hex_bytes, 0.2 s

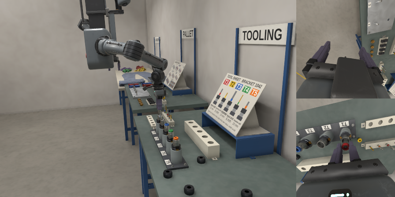R 49 441 1484, 0 100 0, -17 0 99, 24. L -352 281 2351, 0 100 0, 97 0 -26, 94. Base. Camera 1446, -1 25 97, 100 5 0

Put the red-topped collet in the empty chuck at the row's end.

7FF80082E800800800FFF800800800800800800000800800800
